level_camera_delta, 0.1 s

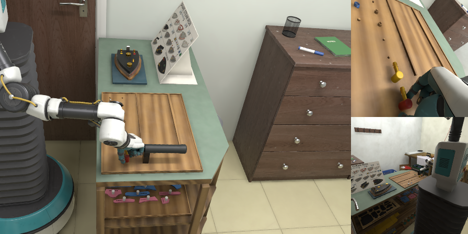R -51 951 955, 0 100 0, 58 0 82, 14, tips 15 26 125, 15 67 125, 6 43 74, -10 40 66, -21 39 59. Base. Camera 979, 8 61 79, 99 -13 0

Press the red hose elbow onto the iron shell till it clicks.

R501502500500500500501t500501500i500501501m500500500r500500500l500501500 B500500500
